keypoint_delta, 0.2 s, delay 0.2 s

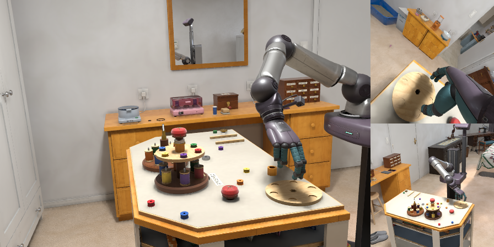R 268 345 867, 0 100 1, 26 0 -97, 71, tips 15 4 124, 24 90 125, 7 90 125, -10 40 66, -21 39 59. Base. Camera 432, -1 23 97, 100 5 0

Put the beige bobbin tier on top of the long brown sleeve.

R530529460489500502513501501t500500500i500500500m500500500r500500499l500500499 B500500500
